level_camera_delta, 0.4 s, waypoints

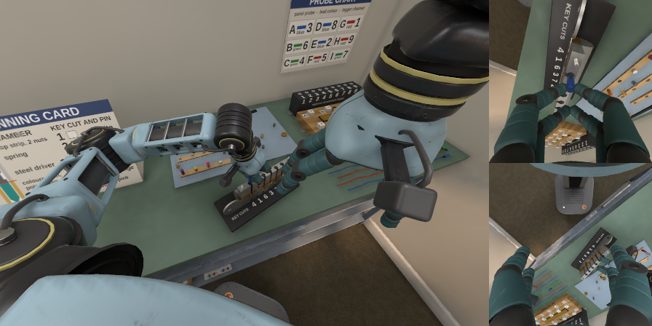R 120 206 123, 0 100 0, -94 0 34, 112, tips 19 -66 131, 19 66 131, -19 66 131, -19 -66 131. L 28 415 308, 22 94 26, -77 0 64, 7, tips 19 11 130, 19 -12 130, -19 -6 128, -19 6 128. Base. Head 20 50. Camera 571, 0 77 64, 100 0 0

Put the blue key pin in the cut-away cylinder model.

R500500500500500500500 L501517500500500500493t500492497i500513494m500507497r500493497 B500500500
